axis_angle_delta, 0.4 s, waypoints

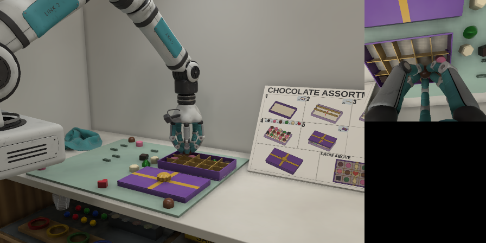R 661 -7 71, 1 0 -100, 77 63 1, 21, tips 0 -18 147, 18 -6 147, 11 15 147, -11 15 147, -18 -6 146. Base. Camera -185 -714 401, 74 64 -21, 65 -76 -1

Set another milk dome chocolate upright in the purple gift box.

position: -0.9 -0.2 -0.6; rotation: -0.10 0.99 -0.06 0.4; gripper: 0.7; thumb: 0.0 0.8 -0.4; index: -1.1 0.4 -0.6; middle: -0.7 -1.0 -0.7; ring: 0.7 -1.0 -0.6; little: 1.0 0.3 -0.5
base: 0.0 0.0 0.0
